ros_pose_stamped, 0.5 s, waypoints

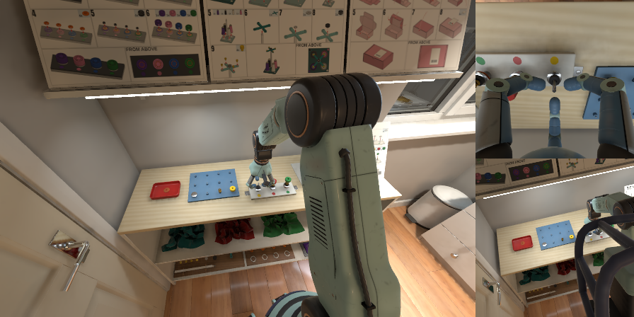R 458 -121 61, 1 0 -100, 73 68 0, 31, tips 0 -24 132, 21 12 133, -20 12 133. Base. Head -25 42. Camera 48 175 666, 67 -31 -67, -42 -91 0
pose: {position: {x: 0.4578, y: -0.1205, z: 0.0606}, orientation: {x: 0.400, y: 0.917, z: 0.000, w: 0.005}}
gripper: {position: 0.0312}
thumb: {thumb_x: 0.0000, thumb_y: -0.0239, thumb_z: 0.1324}
index: {index_x: 0.0206, index_y: 0.0119, index_z: 0.1326}
middle: {middle_x: -0.0200, middle_y: 0.0116, middle_z: 0.1326}
base: {forward: 0.0000, left: 0.0000, turn_left: 0.000}
head: {pan: -0.435, tilt: 0.732}

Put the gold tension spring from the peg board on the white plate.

pose: {position: {x: 0.4793, y: -0.0683, z: 0.1004}, orientation: {x: 0.400, y: 0.917, z: 0.000, w: 0.005}}
gripper: {position: 0.0316}
thumb: {thumb_x: 0.0000, thumb_y: -0.0240, thumb_z: 0.1325}
index: {index_x: 0.0207, index_y: 0.0120, index_z: 0.1325}
middle: {middle_x: -0.0208, middle_y: 0.0113, middle_z: 0.1325}
base: {forward: 0.0000, left: -0.0001, turn_left: 0.000}
